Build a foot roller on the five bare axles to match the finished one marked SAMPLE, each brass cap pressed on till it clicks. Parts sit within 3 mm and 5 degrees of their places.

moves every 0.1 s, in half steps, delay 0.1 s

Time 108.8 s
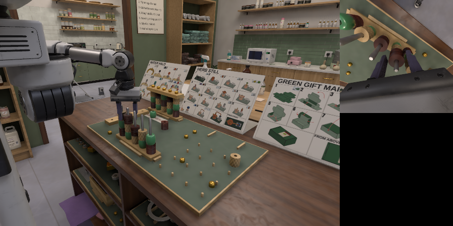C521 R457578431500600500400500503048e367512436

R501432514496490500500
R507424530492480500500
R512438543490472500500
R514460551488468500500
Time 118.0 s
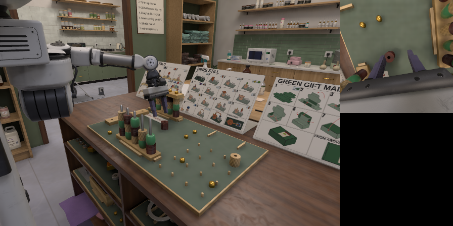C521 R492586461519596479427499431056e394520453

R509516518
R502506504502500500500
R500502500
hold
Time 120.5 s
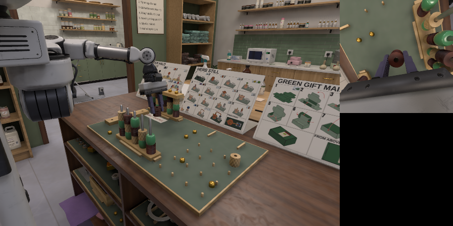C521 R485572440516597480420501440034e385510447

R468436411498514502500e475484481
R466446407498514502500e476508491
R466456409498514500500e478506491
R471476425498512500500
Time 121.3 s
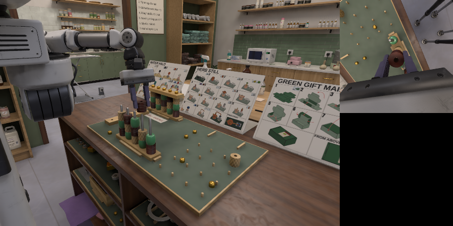C521 R474559413513596477412500452034e378508442

hold
R500512502
R500524502
R500534502
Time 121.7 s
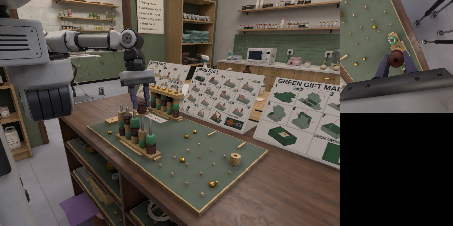C521 R474562413513596477412500452034e378509443

R500542500
R500556500
R500566500
R500556500
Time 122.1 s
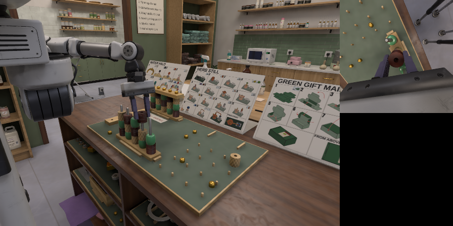C521 R474573413513596477412500452034e378514445

R500536500502500500513
R500518500
hold
hold
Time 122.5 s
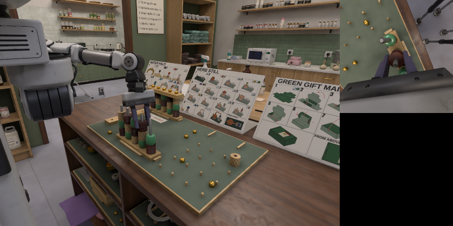C521 R474578413513597477412500452039e379515445

hold
hold
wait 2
R500478500
R502452500
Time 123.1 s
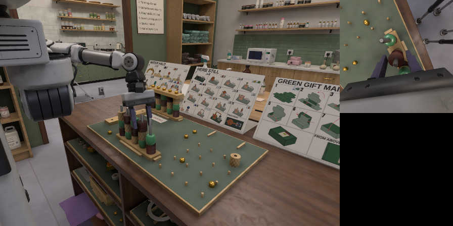C521 R474577413513597477412500452047e378515445

R514428497498504500500e512468496
R530418493496508500500
R563440485494512498500
R589472478492518496509
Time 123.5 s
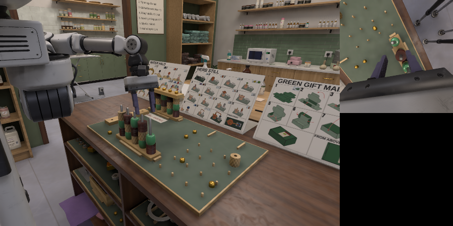C521 R481562412512596475410500457047e386509447

R603504474490522496500
R605522474490522498500
R601532474492520498500
R599538474492520496500
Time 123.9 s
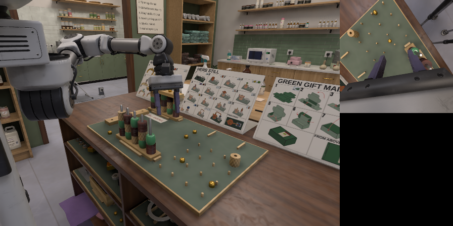C521 R503565406509594466404499472056e412512455

R599542476492522496500
R599544476492520498500
R597546476492520498500
R595546476492520498500
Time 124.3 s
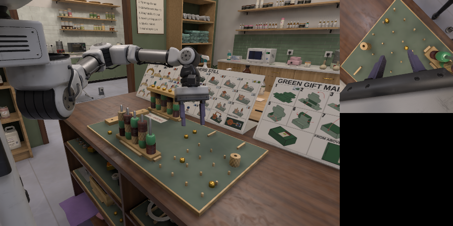C521 R524574401504591459401499488056e437521457

R595546476492520498500
R595546478492520498500
R595546478492520498500
R591544478492518500500
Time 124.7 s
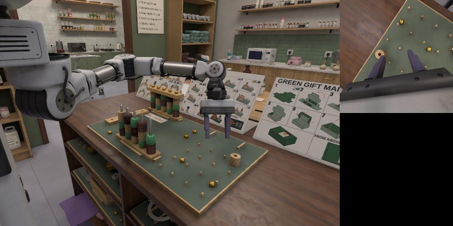C521 R545583396498588453400500503056e460531451

R571536483494514500500
R548526490496510500500
R524512495
R508504498500502498500
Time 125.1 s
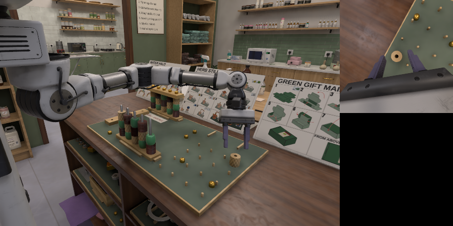C521 R556588393494586450401499511056e472536444

hold
hold
R496518496e498504502
R494538492e498510502
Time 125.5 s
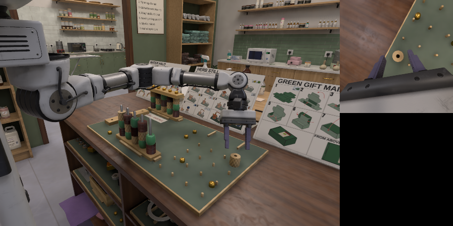C521 R556590393494587450401500512056e472536445

R496548492
R498548496500500500466
R500534498
R500518500
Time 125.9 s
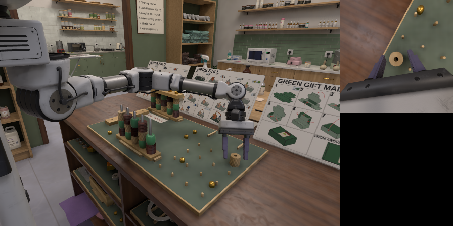C521 R556599391494587450401500512056e472540445

R500506500
hold
hold
hold
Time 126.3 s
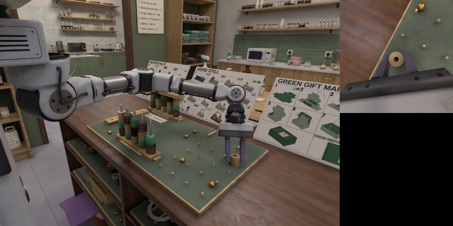C521 R556600391494587450401500512034e472541444

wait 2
R498480500
R490460502500502500500
R464444507500510500500
R433440511500518502500
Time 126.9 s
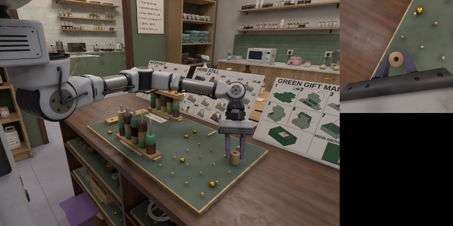C521 R554594392494587451401500513034e469537446

R417438513500522502500
R413440513500524500500
R411442512498524500500
R409444514498524502500
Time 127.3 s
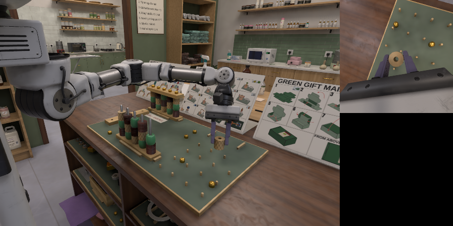C521 R536581394486587452404501529034e457531452

R407446516500526502500
R407448516500526502500
R407450514500526502500e441476514
R405452516500526502500e437474511
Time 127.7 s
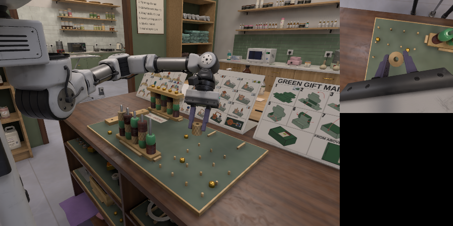C521 R516570398478587456411501546034e444526456

R403454516500526502500e436478509
R403458516498526502500e436486507
R401466518498528502500e428472503
R403476518500526502500e422458497
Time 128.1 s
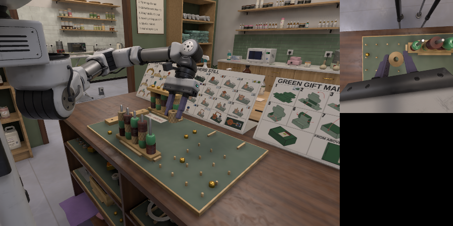C521 R496561401469587461422500562034e428521458

R423488513500522502500e432456493
R448496508500516502500e454460490
R474500505e476474493
R492500502500502500500
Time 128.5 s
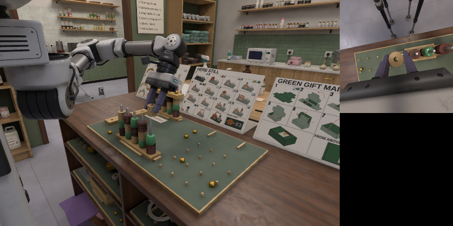C521 R481558404463587466431500572034e418513456

hold
hold
R500504504
R498508506
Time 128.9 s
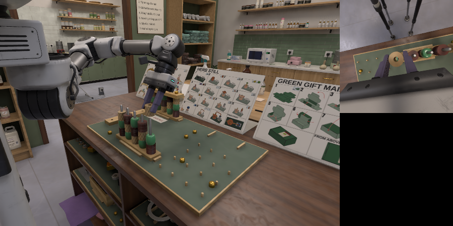C521 R481559404464587466431500573034e417513456

R498514504
R500522500
R500534500
R500544500
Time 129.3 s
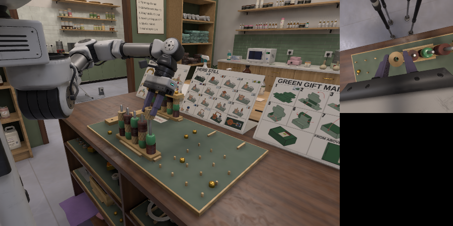C521 R481564405463587466431500573034e417516457

R500554500e500524506
R500562500e504524504
R500550500
R500532500500500500510
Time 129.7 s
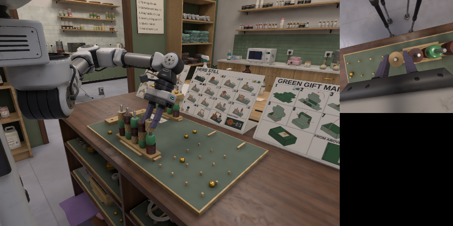C521 R481575404463586465431500573034e418521458

R500516500500500500505
hold
hold
hold
